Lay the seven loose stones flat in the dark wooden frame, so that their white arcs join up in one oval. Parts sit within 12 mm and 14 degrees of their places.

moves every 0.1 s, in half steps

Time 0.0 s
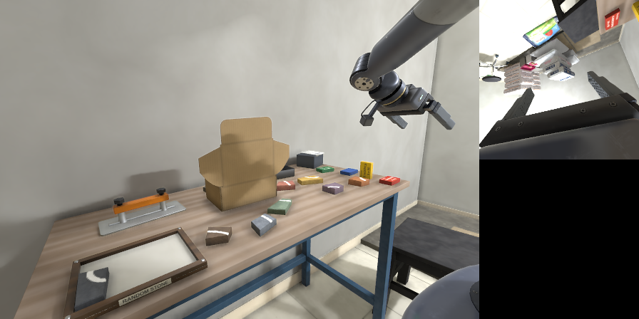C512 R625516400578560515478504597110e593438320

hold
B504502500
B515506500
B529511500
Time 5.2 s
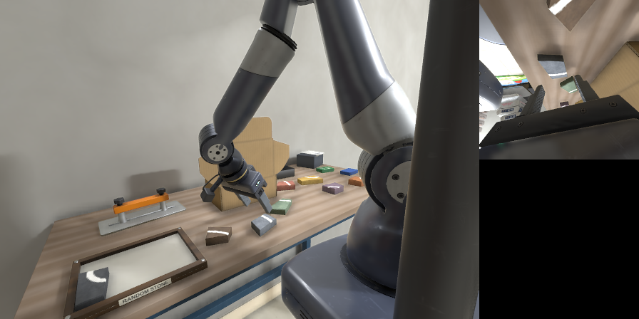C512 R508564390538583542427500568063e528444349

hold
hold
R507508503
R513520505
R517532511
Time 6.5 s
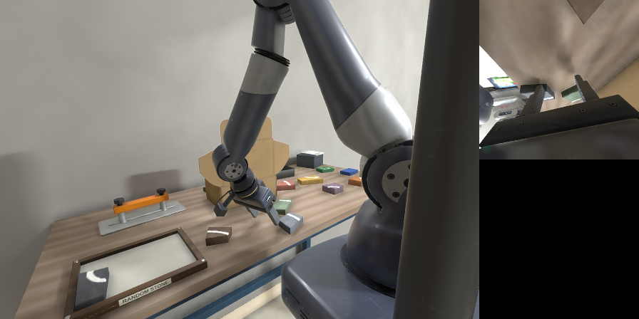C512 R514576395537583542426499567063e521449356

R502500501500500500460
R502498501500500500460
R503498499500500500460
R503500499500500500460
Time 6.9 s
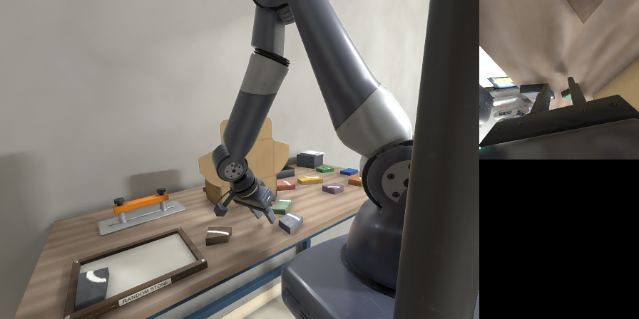C512 R514576395537583542426500567031e521449356

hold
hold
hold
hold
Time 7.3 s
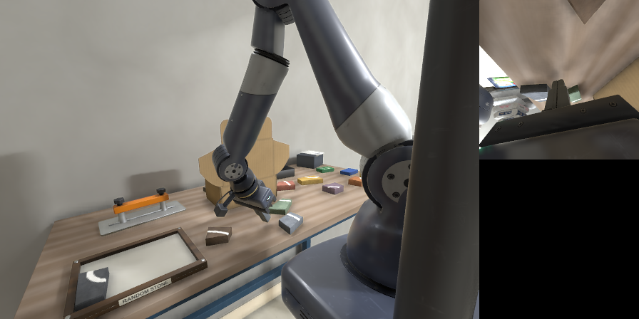C512 R514576395537583542426500567000e521449356

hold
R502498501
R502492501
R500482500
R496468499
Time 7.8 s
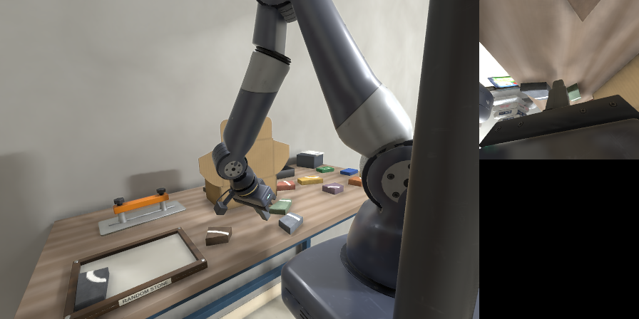C512 R514574395537583542426500567000e523448356

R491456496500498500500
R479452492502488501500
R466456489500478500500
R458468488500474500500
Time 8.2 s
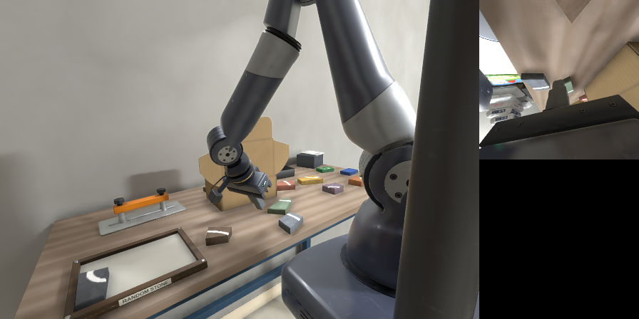C512 R509565393534583545420499560000e530444350

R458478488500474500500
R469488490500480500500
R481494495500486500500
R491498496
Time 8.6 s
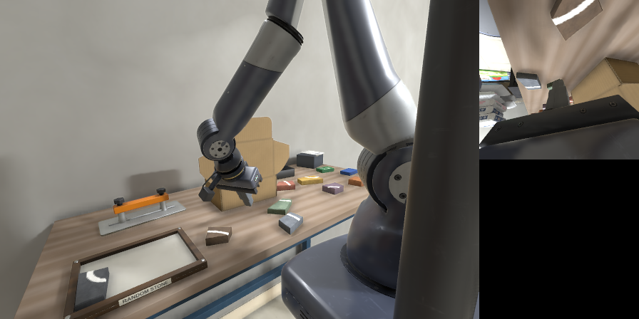C512 R502562391527583550412500547000e531443347

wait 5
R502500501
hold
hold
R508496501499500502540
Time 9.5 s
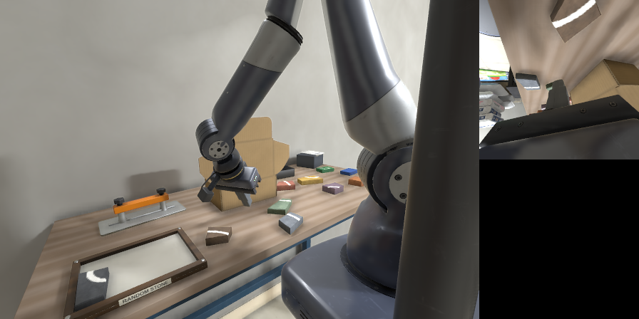C512 R502562391526583550412500547000e531443347

R517492500499502502540
R538492496500510500540
R563496492500516500540
R585502492500522500540
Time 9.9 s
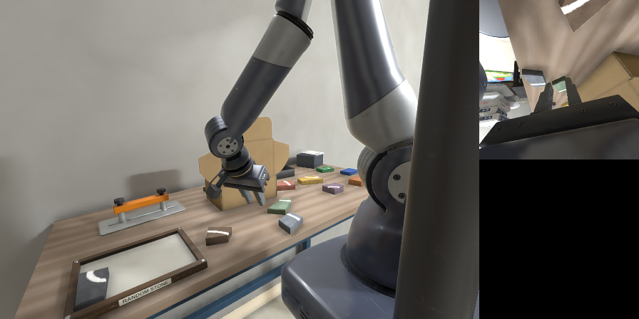C512 R509561390529583548415499553031e536441346

R595508492500524500532
R581514495500520500500
R558518499500514500500
R535516503501508498500
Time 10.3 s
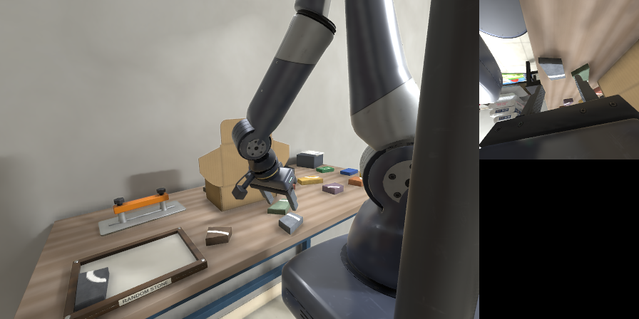C512 R526564389535583543424499565063e540440347

R518512505
R506506502
hold
hold
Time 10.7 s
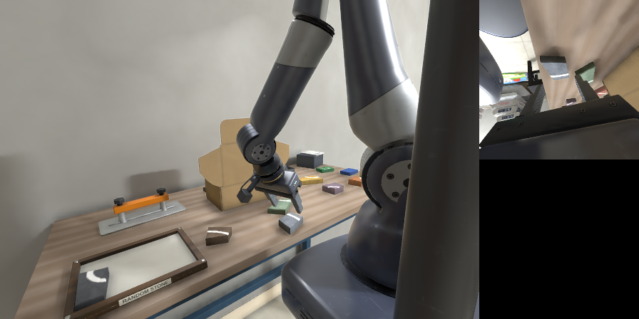C512 R528565389536583543424499565063e539440348

R505506504
R508514507
R511524511
R514528514
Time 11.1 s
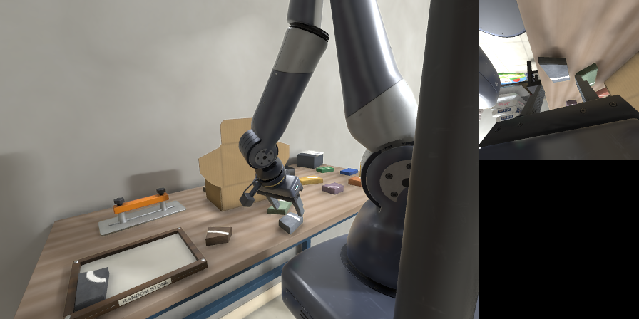C512 R530569391536583543424499565063e536442351

R515532517
R515532517
R512526513
R511520511
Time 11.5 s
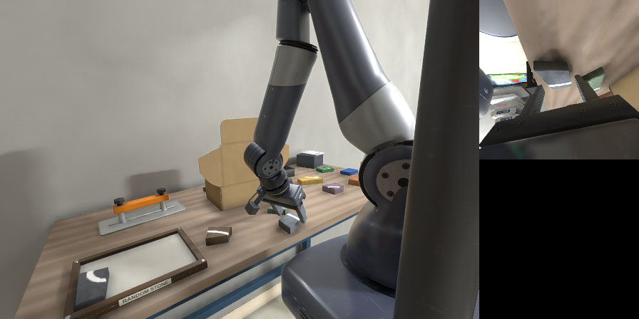C512 R533576394536583543424499565063e530445357

R508514507
R507508505
R503504503
hold
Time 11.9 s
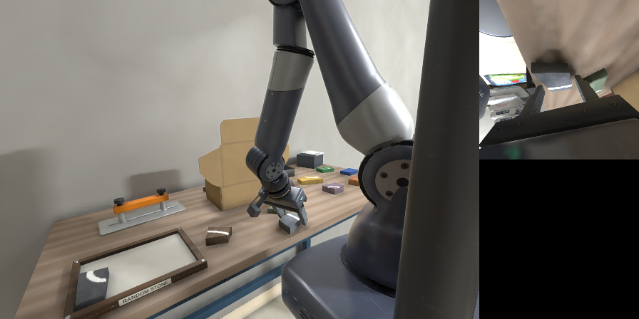C512 R533577396536583543424499565063e528447360

hold
R500498500500500500460
R500498500500500500460
R503500499500500500460
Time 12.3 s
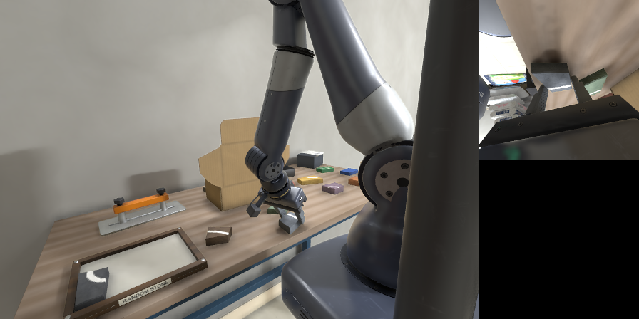C512 R533577396537583543424499565047e528447360

R503500499500500500460
R502500501500500500490
R502500501500500500490
R502498501500500500490
R502492501
R500480500
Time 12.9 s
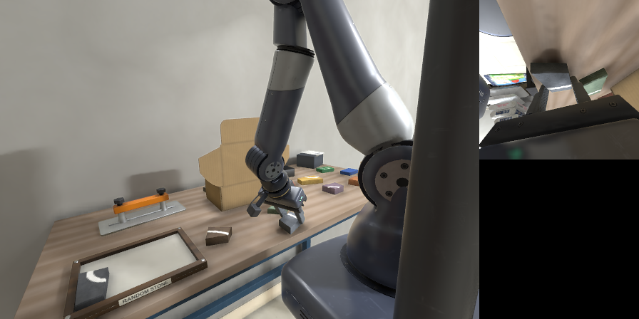C512 R533577396537583543424500565046e529446359

R491460496499498502500
R479444492500494500500
R459446488500482500500
R445460487500474500500
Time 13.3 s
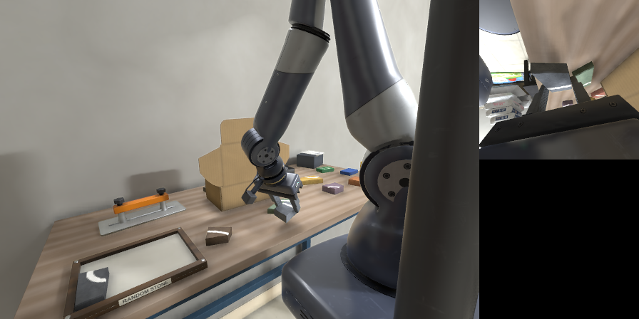C512 R528567394533583545420499560046e538441350

R451474487500476500500
R467486491500484500500
R486494497
hold
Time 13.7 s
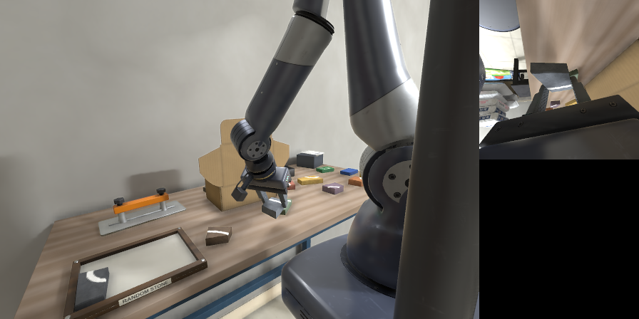C512 R520563392528583549413499550046e540440347

R502500501
hold
R498498499500498500500
R488496498500494500500
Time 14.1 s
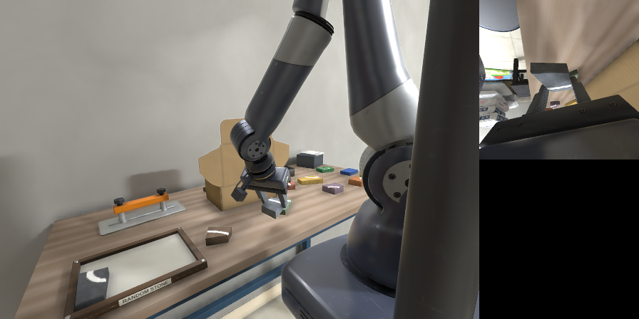C512 R520563392527583549413499550046e540440347

R474492494500488500500
R453490488500478500500
R432490482500470500500
R421492478500466500500
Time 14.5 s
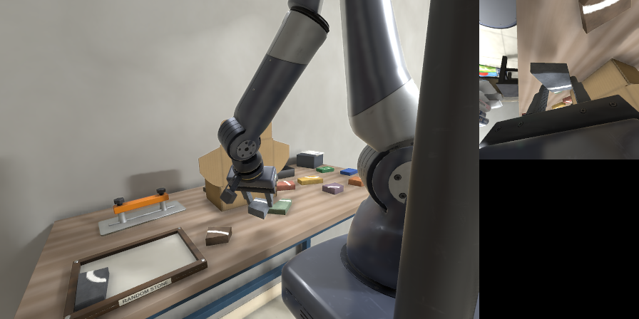C512 R508561389518582554405500532046e538440345

R416494478499464502500
R414496477499462502500
R413496475500462500500
R413498475500464500500
